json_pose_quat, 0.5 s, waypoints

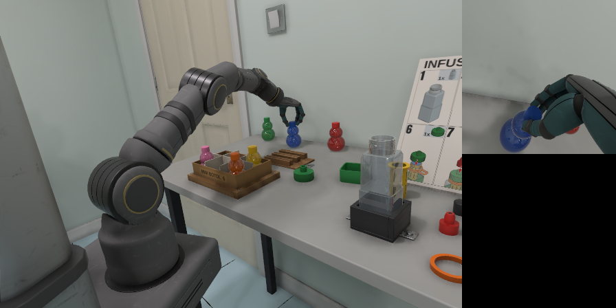R 710 -146 90, 29 2 -96, 53 -84 14, 19, tips 13 22 105, 18 54 105, 4 53 106. Base. Camera -290 -384 314, 86 42 -29, 40 -91 -13
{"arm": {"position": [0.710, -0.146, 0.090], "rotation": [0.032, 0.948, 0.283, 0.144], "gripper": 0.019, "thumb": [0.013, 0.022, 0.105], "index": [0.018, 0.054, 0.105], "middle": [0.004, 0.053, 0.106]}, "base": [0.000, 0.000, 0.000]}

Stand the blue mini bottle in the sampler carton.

{"arm": {"position": [0.704, -0.144, 0.139], "rotation": [0.033, 0.950, 0.274, 0.143], "gripper": 0.002, "thumb": [0.014, 0.040, 0.099], "index": [0.017, 0.043, 0.102], "middle": [0.004, 0.048, 0.103]}}
